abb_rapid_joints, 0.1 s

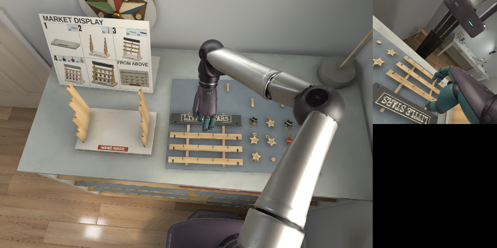R joints 22 85 65 70 -48 95 -143, 499 98 148, -3 8 -100, -100 -3 3, 57, tips 15 11 124, 24 83 125, 6 83 125, -10 40 66, -22 39 59. Torso joints 896. Base. Camera 124 109 988, 38 7 -92, 9 -100 -4
MoveAbsJ [21.7,84.9,64.8,70.0,-47.6,95.4,-142.9], vmax, fine, tool0;
g_MoveTo 56.9;
Set_thumb [14.8,11.4,124.4];
Set_index [23.7,83.1,124.9];
Set_middle [6.2,83.5,125.2];
Set_ring [-10.3,40.1,65.7];
Set_little [-21.6,39.4,59.3];
Set_torso [896.2];
Set_base [0.0,0.0,0.0];

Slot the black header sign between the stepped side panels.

MoveAbsJ [12.8,91.4,60.3,54.5,-51.7,96.3,-148.0], vmax, fine, tool0;
g_MoveTo 56.3;
Set_thumb [14.8,10.9,124.4];
Set_index [23.7,82.1,125.1];
Set_middle [6.4,82.5,125.2];
Set_ring [-10.1,40.1,66.7];
Set_little [-21.4,38.9,58.6];
Set_base [0.0,0.2,0.0];
